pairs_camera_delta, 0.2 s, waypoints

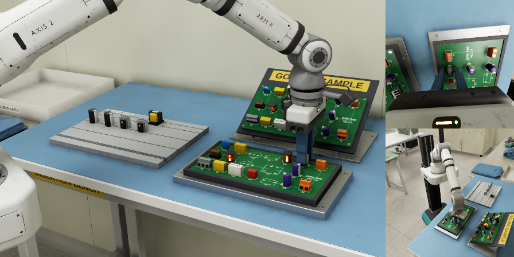R 239 57 1119, 4 92 38, -51 35 -78, 25. Base. Camera 553, -5 -92 -39

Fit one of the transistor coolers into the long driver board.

position x=-5 y=-21 z=-6 | base forward=+0 left=+0 turn_left=+0.0
